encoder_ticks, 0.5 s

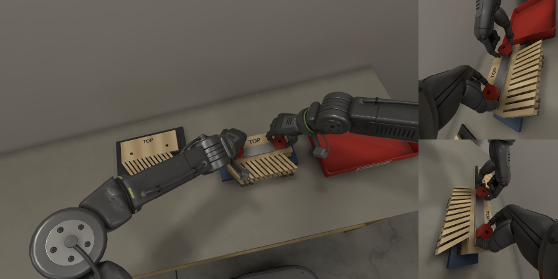R joints 107 36 -116 98 105 -37 -5, 542 -64 121, 0 -1 -100, 49 87 -1, 18, tips 15 19 104, 12 62 105, 5 37 55, -8 34 49, -18 34 44. L joints 118 31 -129 106 82 -31 42, 537 57 120, -1 1 -100, -77 63 2, 19, tips 12 -18 104, 13 -62 106, 6 -37 54, -8 -34 49, -18 -34 44. Torso joints 673. Base. Camera 253 107 814, 44 3 -90, -17 -98 -11
3266,2459,734,3162,3240,1624,1988,18,15,19,104,12,62,105,5,37,55,-8,34,49,-18,34,44,3389,2396,584,3250,2983,1692,2525,19,12,-18,104,13,-62,106,6,-37,54,-8,-34,49,-18,-34,44,673,0,0,2048

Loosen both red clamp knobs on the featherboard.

3106,2326,932,2804,3552,1153,1100,3,12,35,100,15,43,100,5,38,54,-8,35,48,-18,35,44,3361,2260,654,3253,2835,1248,3305,4,14,-37,100,15,-40,99,5,-38,54,-9,-35,49,-18,-35,44,672,0,0,2048
